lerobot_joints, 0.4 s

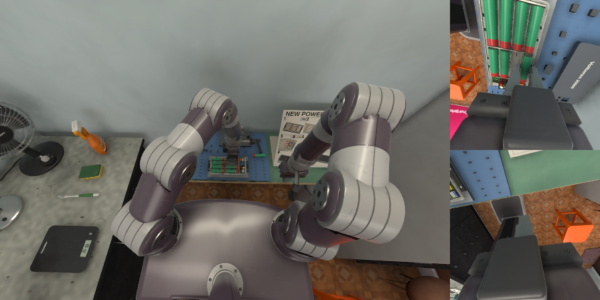R joints 15 7 56 111 -1 6 -15, 294 -254 1001, 0 0 -100, 1 -100 0, 0. L joints -30 54 19 86 0 21 120, 425 -23 934, 0 0 -100, 100 0 0, 23. Torso joints 867. Base. Camera 10 0 1727, 50 2 -86, 3 -100 0
{"right_j1.pos": 15.5, "right_j2.pos": 7.2, "right_j3.pos": 55.5, "right_j4.pos": 110.9, "right_j5.pos": -0.6, "right_j6.pos": 6.3, "right_j7.pos": -15.4, "right_grip.pos": 0, "left_j1.pos": -30.1, "left_j2.pos": 53.6, "left_j3.pos": 19.4, "left_j4.pos": 85.8, "left_j5.pos": 0.3, "left_j6.pos": 21.2, "left_j7.pos": 120.0, "left_grip.pos": 24, "t1.pos": 867.4, "forward.pos": 0.0, "left.pos": 0.0, "turn_left.pos": 0.0}

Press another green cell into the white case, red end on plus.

{"right_j1.pos": 15.4, "right_j2.pos": 7.2, "right_j3.pos": 55.5, "right_j4.pos": 110.9, "right_j5.pos": -0.6, "right_j6.pos": 6.3, "right_j7.pos": -15.3, "right_grip.pos": 0, "left_j1.pos": -30.0, "left_j2.pos": 52.4, "left_j3.pos": 19.2, "left_j4.pos": 86.3, "left_j5.pos": 0.3, "left_j6.pos": 22.0, "left_j7.pos": 120.0, "left_grip.pos": 24, "t1.pos": 867.4, "forward.pos": 0.1, "left.pos": -0.2, "turn_left.pos": 0.0}
